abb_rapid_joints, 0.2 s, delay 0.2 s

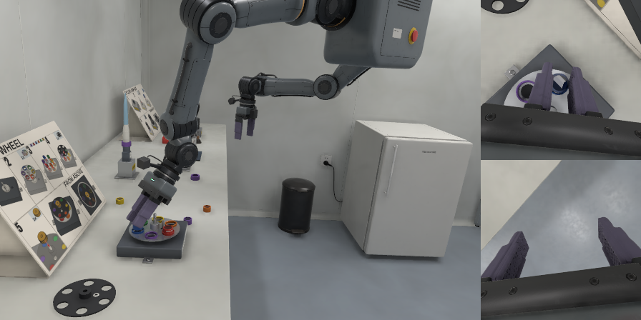R joints 35 -13 -16 54 -73 -90 -105, 515 25 164, 1 2 -100, 32 -95 -2, 94. L joints 13 83 -78 91 -25 -46 -1, 188 687 78, 3 62 -79, 100 -4 0, 24. Torso joints 594. Base. Camera -610 1079 513, 70 -65 -29, -66 -75 7
T_ROB_R: MoveAbsJ [35.0,-13.4,-16.1,54.1,-72.8,-90.3,-104.8], vmax, fine, tool0;
T_ROB_R: g_MoveTo 94.0;
T_ROB_L: MoveAbsJ [12.6,82.9,-77.7,91.2,-24.6,-46.2,-0.6], vmax, fine, tool0;
T_ROB_L: g_MoveTo 23.9;
Set_torso [594.0];
Set_base [0.0,0.0,0.0];

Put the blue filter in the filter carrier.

T_ROB_L: MoveAbsJ [12.5,81.8,-77.8,89.9,-24.0,-46.1,-1.1], vmax, fine, tool0;
T_ROB_L: g_MoveTo 0.0;
Set_base [0.1,0.0,0.0];
